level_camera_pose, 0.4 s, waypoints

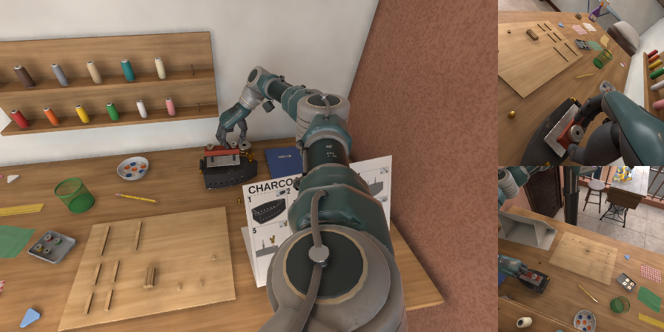R -54 524 642, 0 100 -1, -94 0 -34, 34, tips 14 23 124, 24 72 126, 6 71 126, -10 40 66, -21 39 60. Base. Head -60 45. Camera 704, 0 71 71, 100 0 0
R487631410500600499406500466034t500500500i500500500m500500500r500500500l500500500 B500500500 E500500

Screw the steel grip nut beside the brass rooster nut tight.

R487631410501600500406501466006t500509501i500490500m500490500r500500499
